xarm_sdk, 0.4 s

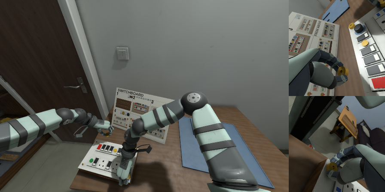R 301 16 844, -1 0 -100, -80 60 0, 16, tips 12 26 104, 21 54 105, 5 55 105, -8 34 50. L 523 109 885, 0 0 -100, -1 100 0, 17, tips 12 -24 104, 20 -54 106, 6 -53 105, -9 -36 47. Base. Camera 140 -21 1413, 78 -21 -59, -26 -97 0
right.set_servo_cartesian([301.0, 15.9, 843.8, 179.8, -0.3, -126.9])
right.set_gripper_position(168)
right.move_thumb(12.0, 25.7, 104.2)
right.move_index(20.6, 53.7, 105.0)
right.move_middle(4.7, 54.8, 104.5)
right.move_ring(-8.2, 33.5, 50.3)
left.set_servo_cartesian([523.1, 109.5, 885.5, -179.8, 0.1, -179.4])
left.set_gripper_position(177)
left.move_thumb(12.1, -24.4, 104.2)
left.move_index(19.8, -54.2, 105.5)
left.move_middle(5.6, -53.4, 105.3)
left.move_ring(-8.9, -35.9, 47.0)
base.move(0.0, 0.0, 0.0)

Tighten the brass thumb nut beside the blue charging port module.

right.set_servo_cartesian([300.4, 16.0, 844.4, 180.2, -0.1, -155.8])
right.set_gripper_position(0)
right.move_thumb(16.1, 51.5, 93.0)
right.move_index(18.4, 41.8, 101.1)
right.move_middle(4.5, 42.5, 99.4)
right.move_ring(-8.2, 34.0, 48.7)
left.set_servo_cartesian([523.0, 108.4, 885.8, -179.8, 0.1, -179.4])
left.set_gripper_position(21)
left.move_thumb(13.5, -40.3, 99.3)
left.move_index(19.2, -45.0, 102.4)
left.move_middle(5.2, -47.4, 102.9)
